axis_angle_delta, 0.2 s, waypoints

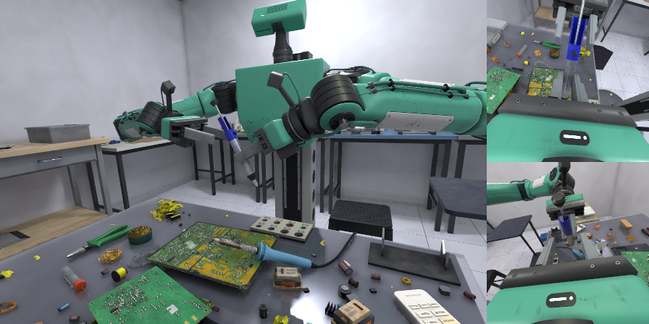R 549 -7 276, 8 97 -21, 100 -9 -1, 50. L 555 61 237, -8 -88 -47, -100 8 1, 19. Base. Camera 1018 289 333, -88 -43 -21, -43 90 -5

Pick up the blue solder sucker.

right position: 0.3 4.4 -1.0; rotation: -0.06 -0.98 0.17 0.2
left position: 0.2 0.1 0.0; gripper: 0.0
base: 0.0 0.0 0.0
